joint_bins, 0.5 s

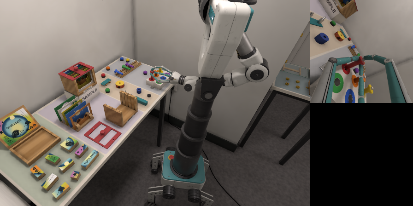R joints -49 -10 10 112 18 25 44, 285 -385 901, 93 -37 -6, -30 -81 50, 18, tips 0 -15 199, 13 7 198, -15 7 199. Torso joints 513. Base. Camera 180 680 1595, 5 -74 -68, -99 -11 4

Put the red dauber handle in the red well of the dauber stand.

131 130 127 120 129 133 128 4 128 128 128 128 128 128 128 128 128 128 128 128 128
